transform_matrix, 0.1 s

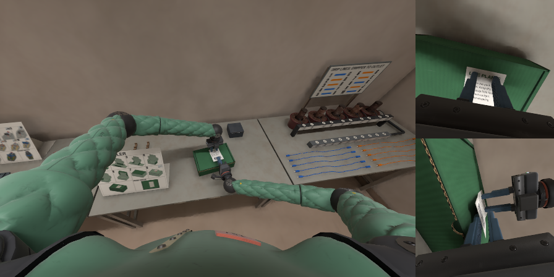R 643 -73 103, 94 30 -17, 17 5 98, 14. L 731 -46 95, 2 1 -100, 30 -95 0, 30. Base. Head 0 50. Camera 139 -1 939, 64 0 -77, 0 -100 0
right matrix: -0.300 0.165 0.940 0.643 0.954 0.052 0.295 -0.073 -0.001 0.985 -0.173 0.103; gripper: 0.014
left matrix: 0.953 0.301 0.015 0.731 0.301 -0.954 0.006 -0.046 0.016 -0.001 -1.000 0.095; gripper: 0.030
base: 0.000 0.000 0.000
head: 0.004 0.871

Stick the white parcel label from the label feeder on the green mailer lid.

right matrix: -0.301 0.167 0.939 0.641 0.954 0.051 0.297 -0.073 0.002 0.985 -0.174 0.103; gripper: 0.015
left matrix: 0.954 0.301 0.006 0.729 0.301 -0.954 0.005 -0.046 0.007 -0.003 -1.000 0.085
base: 0.000 0.000 -0.001
head: 0.005 0.871
